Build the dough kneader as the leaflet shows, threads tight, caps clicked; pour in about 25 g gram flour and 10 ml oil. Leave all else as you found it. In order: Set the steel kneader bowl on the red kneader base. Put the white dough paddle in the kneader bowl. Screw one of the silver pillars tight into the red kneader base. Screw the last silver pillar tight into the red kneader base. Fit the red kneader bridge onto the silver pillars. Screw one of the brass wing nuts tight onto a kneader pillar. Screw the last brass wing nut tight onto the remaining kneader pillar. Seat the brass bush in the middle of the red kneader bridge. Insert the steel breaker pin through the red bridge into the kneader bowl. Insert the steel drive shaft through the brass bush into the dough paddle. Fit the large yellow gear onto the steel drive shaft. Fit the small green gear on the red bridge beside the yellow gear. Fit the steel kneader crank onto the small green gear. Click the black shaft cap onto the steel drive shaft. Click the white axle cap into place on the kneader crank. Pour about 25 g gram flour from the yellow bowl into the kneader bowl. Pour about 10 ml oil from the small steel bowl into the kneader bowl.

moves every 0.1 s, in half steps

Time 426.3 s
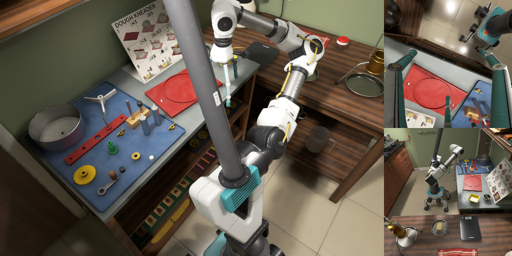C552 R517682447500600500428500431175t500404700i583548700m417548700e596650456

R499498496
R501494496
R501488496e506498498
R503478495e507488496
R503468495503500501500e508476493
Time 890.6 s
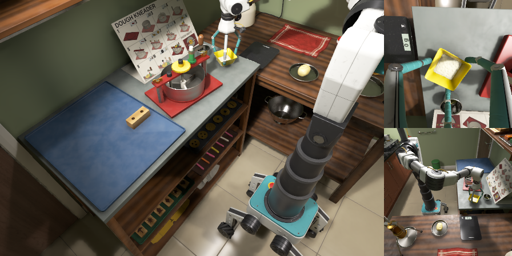C552 R530704530499600500408499462099t500446699i550528700m452528699e618603522

Rt500512500i490494500m511494500
Rt500502500i495497500m505497500
Rt500504499i489494499m510494499
Rt500509499i483491499m516491499
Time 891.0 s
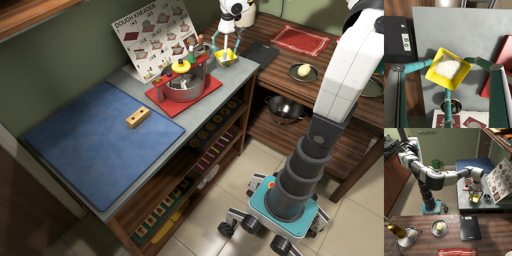C552 R530704530499600500407499462090t500452699i547526700m455526699e618603522

Ri484493499
Rm516493499
hold
R499490498
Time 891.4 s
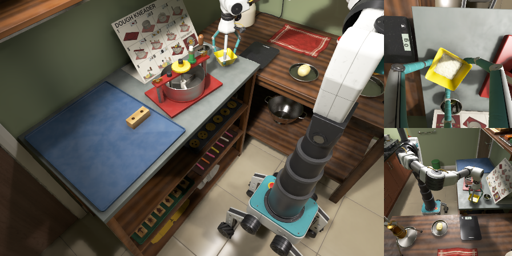C552 R530704530499600500407499462088t500453699i546526700m455525699e618603522

R501476497
R503456489500502500500
R509436474500506500500e518470503
R515422449500510500500
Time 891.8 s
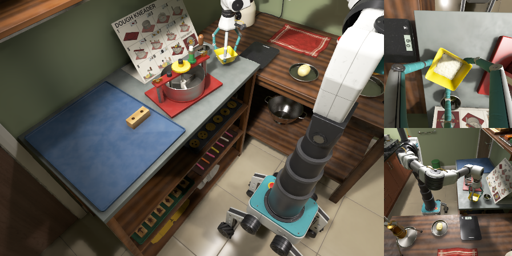C552 R530699529499600500407499463088t500453699i546526700m455525699e619601523

R524414423500518500500
R532414402500522500500
R535414391500526500500
R529414386499526498500i484494498m517494498
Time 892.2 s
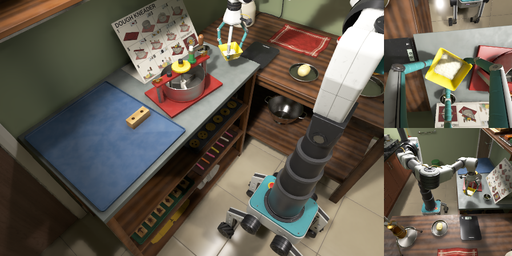C552 R534685515498600500403499474088t500453699i546526700m455525699e625595523

R519420381497528499500
R501428378497528499500
R484438375497530499500
R462452374499530498500e425466494
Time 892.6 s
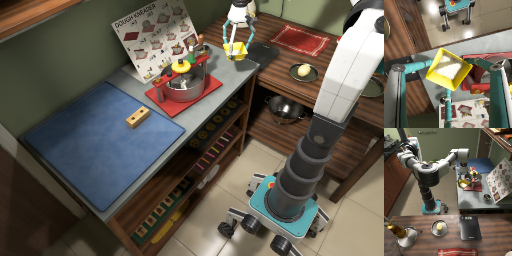C552 R536673495499600500401499490088t500453699i546526699m456526699e623591523

R442466376499530498500e400472490
R425478381500528500500e388472483
R416488386498528501500
R409494390498528501500i483494499
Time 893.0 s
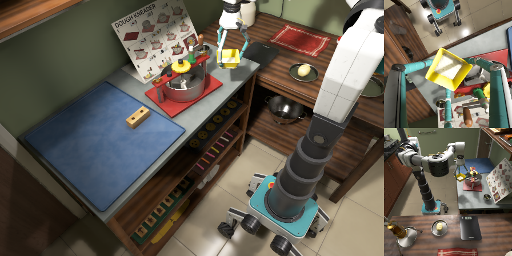C552 R525668476499600500400499507088t500453699i546526699m456526699e604586520

R406496393498528501500
R397494400498526501500
R390490411500528500500e379492444
R382486430500528500500
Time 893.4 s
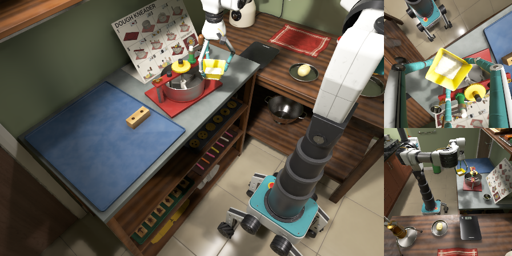C552 R508668459500600500403500522088t500454699i546527699m456526699e582586512

R372482452501530502500
R365480478501528502500
R363476499499528503500
R370476512499526503500
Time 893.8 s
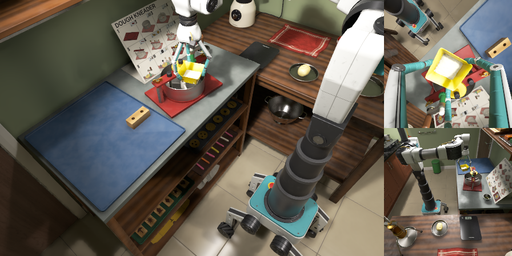C552 R486665454500600500408500538088t500454699i546527699m456526699e565585501

R378476518501524502500
R399480517501520502500t500507499i483494499m517495498e442498441
R428488512501514502500
R460496506
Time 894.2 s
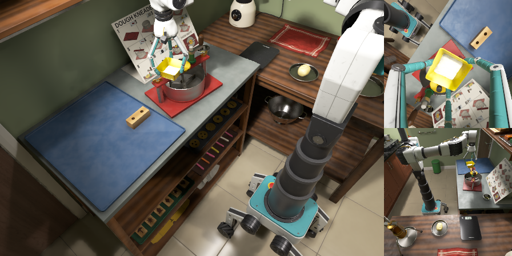C552 R468662457500600499413501550088t500454699i546527699m456527699e554585490

R484500501
hold
Rt500506500i482495499
hold
R501498497
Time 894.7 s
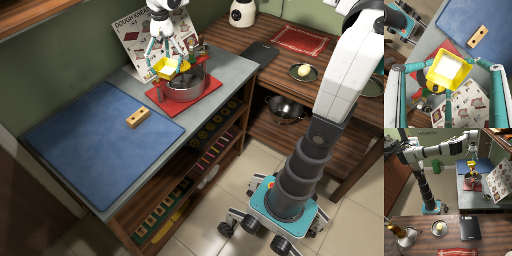C552 R465662458499600499414500550088t500454699i546528699m456527699e553585489

hold
hold
hold
hold
R501500497
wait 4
